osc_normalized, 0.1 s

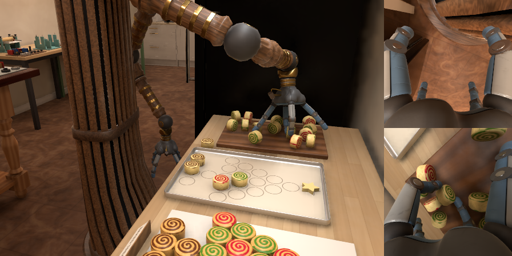R 682 -29 935, 10 -33 -94, -8 94 -34, 47, tips 0 -33 179, 137 0 166, 0 33 179, -140 0 163. L 66 298 524, -1 0 -100, -47 -88 0, 195, tips 0 110 179, 110 0 179, 0 -110 179, -110 0 179. Base. Camera 540 -1284 1442, -19 91 -38, 98 20 0

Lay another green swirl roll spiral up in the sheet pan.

[-0.003, 0.009, 0.031, 0.000, 0.000, 0.000, 0.68, 0.000, 0.000, 0.000, -0.004, 0.000, 0.009, 0.000, 0.000, 0.000, 0.011, 0.000, 0.008, 0.000, 0.000, 0.000, 0.000, 0.000, 0.000, -1.00, 0.000, 0.000, 0.000, 0.000, 0.000, 0.000, 0.000, 0.000, 0.000, 0.000, 0.000, 0.000, 0.000, 0.000, 0.000]
